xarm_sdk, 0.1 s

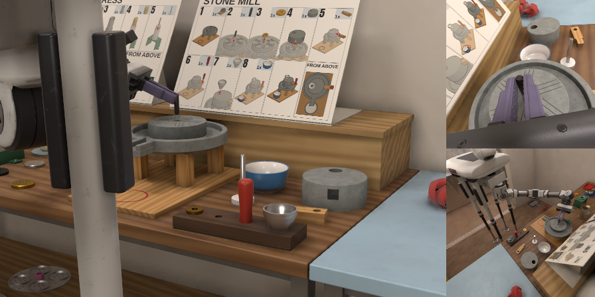R 823 45 187, 11 -90 -43, -99 -13 1, 10. Camera -526 -517 435, 92 30 -24, 31 -95 -1
arm.set_servo_cartesian([823.0, 44.6, 187.1, 178.9, -64.6, -81.5])
arm.set_gripper_position(74)

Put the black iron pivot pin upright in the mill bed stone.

arm.set_servo_cartesian([822.4, 45.4, 179.2, 179.4, -64.0, -82.0])
arm.set_gripper_position(0)
